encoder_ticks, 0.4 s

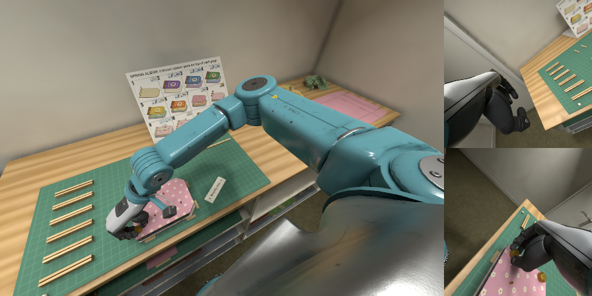R joints 91 20 -104 109 69 -41 14, 383 55 55, 0 -1 -100, 15 99 -1, 9, tips 10 35 123, 24 57 125, 5 61 125. L joints 59 109 -19 123 104 -77 27, 361 417 355, 0 0 -100, -100 0 0, 13, tips 17 -27 107, 17 -67 108, 6 -44 74. Torso joints 285. Base. Head -37 47. Camera 140 -48 520, 55 -41 -73, -60 -80 0
3084,2278,865,3291,2836,1580,2212,9,10,35,123,24,57,125,5,61,125,2723,3290,1835,3452,3229,1174,2350,13,17,-27,107,17,-67,108,6,-44,74,285,0,0,2048,1628,2583

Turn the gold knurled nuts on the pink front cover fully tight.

2984,2254,934,3392,2481,1290,2765,0,21,54,116,22,48,121,6,48,120,2721,3289,1838,3452,3228,1173,2351,13,17,-27,107,18,-67,108,6,-44,74,285,0,0,2048,1628,2583
